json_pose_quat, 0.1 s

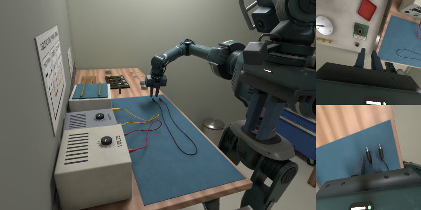R 347 -430 40, -2 -29 -96, -99 10 -1, 20. L 417 339 275, 9 0 -100, 0 -100 0, 20. Base. Camera 702 568 453, -33 -85 -41, -94 34 5
{"right": {"position": [0.347, -0.430, 0.040], "rotation": [0.107, 0.661, -0.735, 0.103], "gripper": 0.020}, "left": {"position": [0.417, 0.339, 0.275], "rotation": [0.000, 0.999, 0.002, 0.047], "gripper": 0.020}, "base": [0.000, 0.000, 0.000]}

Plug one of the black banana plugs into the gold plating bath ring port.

{"right": {"position": [0.347, -0.429, 0.038]}}
